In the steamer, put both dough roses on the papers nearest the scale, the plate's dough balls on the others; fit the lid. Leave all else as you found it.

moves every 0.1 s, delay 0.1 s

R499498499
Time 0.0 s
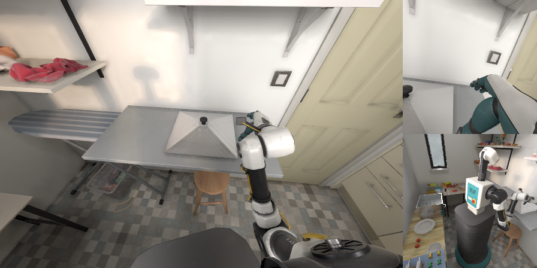C544 R551596358478582553544460580096t515488623i521606624m504606625r487607622l472604602e561634270 E487542

E507500
E525502
R498499499 E552503
E582505
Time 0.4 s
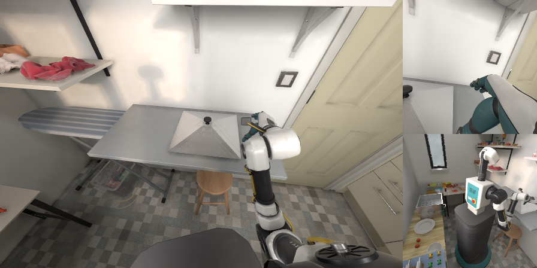C545 R562596353483582554551460576096t515488623i521606624m504606625r487607622l472604602e564634265 E492542

E610507
E633508
E651509
E662510
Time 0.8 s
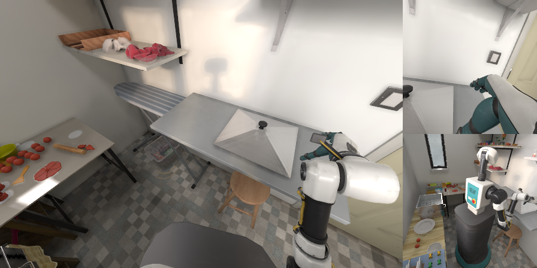C546 R616596308512582556582460540096t515488623i521606624m504606625r487607622l472604602e573633231 E522544

E666510
E661510
E650509
E632508
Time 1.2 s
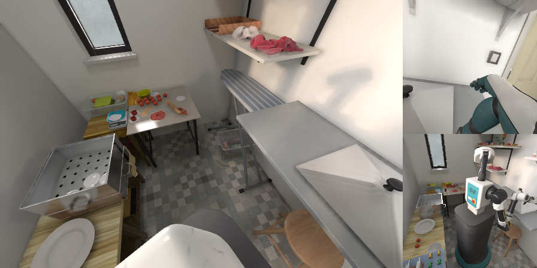C548 R640595218546582534589460477096t515488623i521606624m504606625r487607622l472604602e557633186 E562546

E606507
E576505
E545503
hold
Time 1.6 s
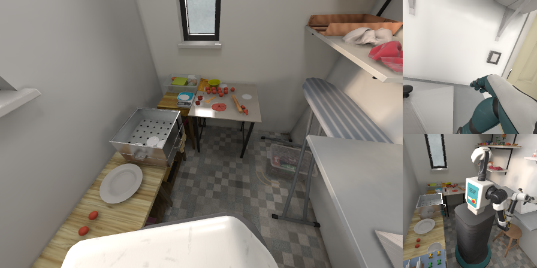C548 R625595167555582515574460445096t515488623i521606624m504606625r487607622l472604602e537633170 E584548

hold
hold
hold
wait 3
B501501504
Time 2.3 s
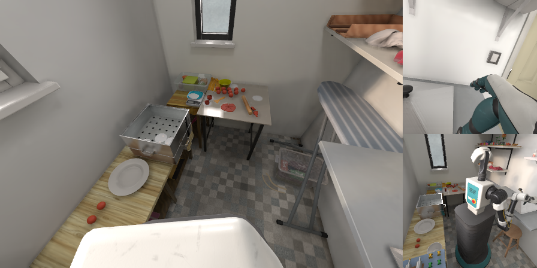C548 R623595164556582513572460443096t515488623i521606624m504606625r487607622l472604602e535633169 E586548

B502502511
B503503518
B504504525
B506505533
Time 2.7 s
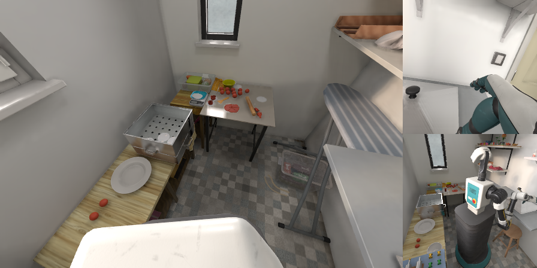C548 R623595164556582513572460443096t515488623i521606624m504606625r487607622l472604602e535633169 E586548

B507506541
B508507547
B509508553
B510509559
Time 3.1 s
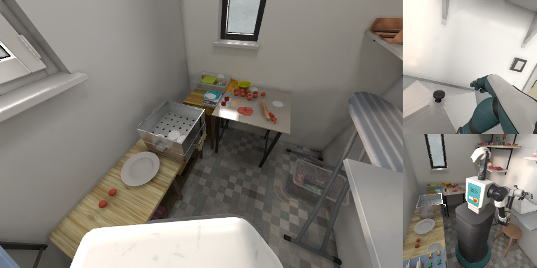C548 R623595164556582513572460443096t515488623i521606624m504606625r487607622l472604602e535633169 E586548

B511510565
B512511569
B512512572
B512513576
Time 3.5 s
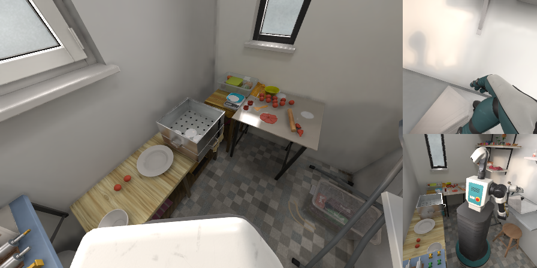C548 R623595164556582513572460443096t515488623i521606624m504606625r487607622l472604602e535633169 E586548

B513513579
B514513581
B514513584
B514514584
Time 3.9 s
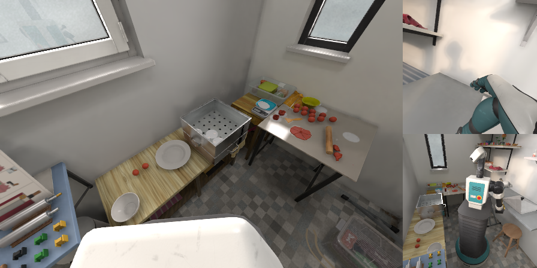C548 R623595164556582513572460443096t515488623i521606624m504606625r487607622l472604602e535633169 E586548

B513514583
B513514583
B513513582
B514513580
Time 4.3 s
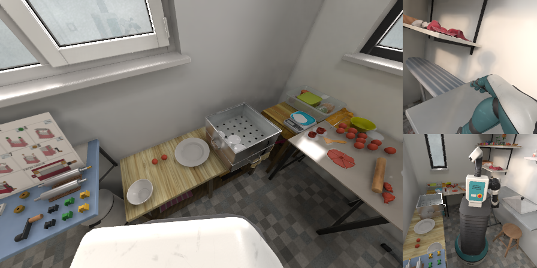C548 R623595164556582513572460443096t515488623i521606624m504606625r487607622l472604602e535633169 E586548

B513512578
B512511573
B511511569
B511511565
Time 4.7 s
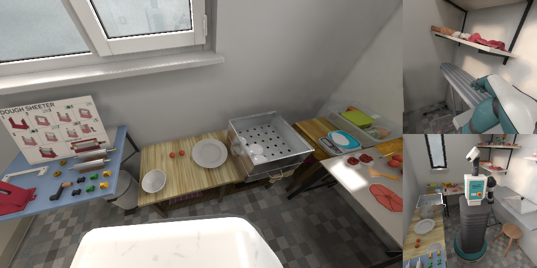C548 R623595164556582513572460443096t515488623i521606624m504606625r487607622l472604602e534633169 E586548

B510510559
B509508554
B508507548
B507506541
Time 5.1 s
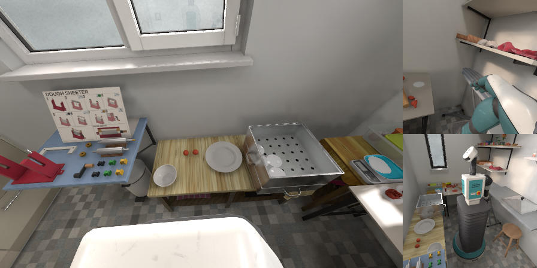C548 R623595164556582513572460443096t515488623i521606624m504606625r487607622l472604602e534633168 E586548

B506505534
B505504527
B504503520
B502502512
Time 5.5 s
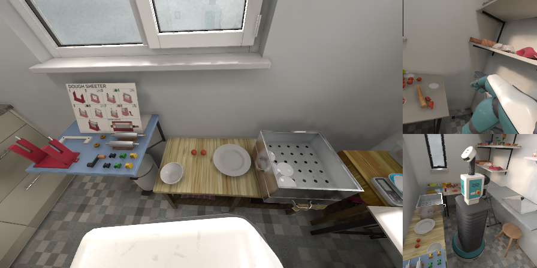C548 R623595164556582513572460443096t515488623i521606624m504606625r487607622l472604602e534633168 E586548

R499498501 B501501506
B501499505
B501496510
B503492518
